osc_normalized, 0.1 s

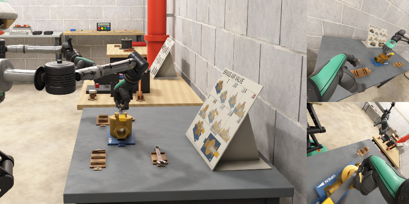R 561 -88 107, 0 0 -100, -25 97 0, 2, tips 17 34 107, 18 59 109, 6 44 74, -10 40 66, -21 39 60. L 479 309 173, -20 -78 -59, -97 25 1, 67, tips 15 -6 124, 23 -87 125, 6 -88 125, -10 -41 66, -21 -39 59. Base. Camera 198 -1937 534, 25 95 -20, 97 -25 0

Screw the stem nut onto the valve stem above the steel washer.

[0.000, 0.000, 0.000, 0.000, 0.000, -0.115, 0.99, 0.000, 0.000, 0.000, 0.004, -0.014, -0.002, 0.000, 0.000, 0.000, 0.000, 0.000, 0.000, 0.000, 0.000, 0.000, 0.000, 0.000, 0.000, 0.000, 0.000, 0.000, -0.39, 0.000, 0.000, 0.000, 0.000, 0.000, 0.000, 0.000, 0.000, 0.000, 0.000, 0.000, 0.000, 0.000, 0.000, 0.000, 0.000, 0.000, 0.000]
